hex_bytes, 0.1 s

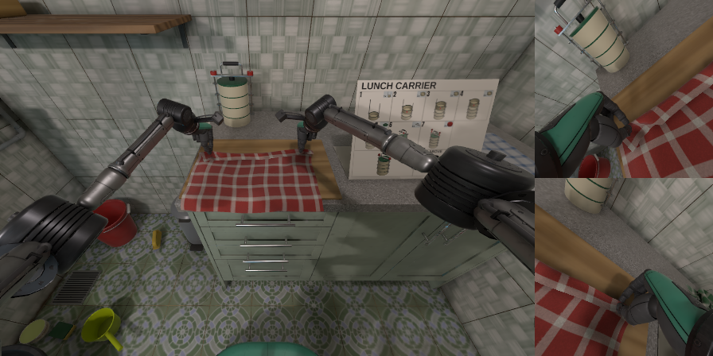R 123 416 591, 0 100 0, 0 0 100, 0, tips 16 41 123, 17 55 124, 7 45 64, -10 42 57, -22 41 51. L -209 412 575, 1 100 1, -7 1 -100, 0, tips 16 -40 123, 17 -54 124, 6 -45 64, -10 -42 57, -22 -41 52. Base. Head 0 40. Camera 1362, 0 69 72, 100 0 0

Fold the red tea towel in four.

7FB802803800800800DBF7F87B780C7F78498118007FE8128017FA8178017FA81A8017FE804800800800DC97FF84A8067FE7B7806800807811801806812800807816800800800800800
